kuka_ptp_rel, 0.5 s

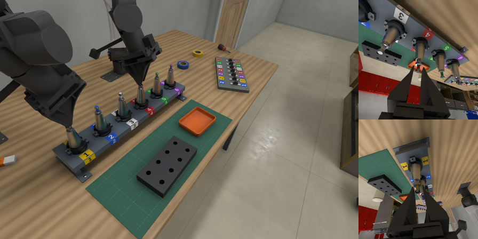R joints 28 1 96 68 70 -51, 325 -129 151, 5 42 -90, -99 14 1, 20. L joints 38 7 90 69 111 53, 344 114 152, 41 13 -90, -30 95 0, 21. Camera 686 -269 472, -32 65 -69, 85 52 9

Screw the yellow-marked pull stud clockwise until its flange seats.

R: PTP_REL {A1 0.63, A2 -1.62, A3 1.92, A4 -3.64, A5 2.84, A6 9.23}
R: GRIP(0.0)
L: PTP_REL {A1 -0.55, A2 -1.59, A3 2.20, A4 -3.62, A5 -2.37, A6 -8.91}
L: GRIP(0.0)
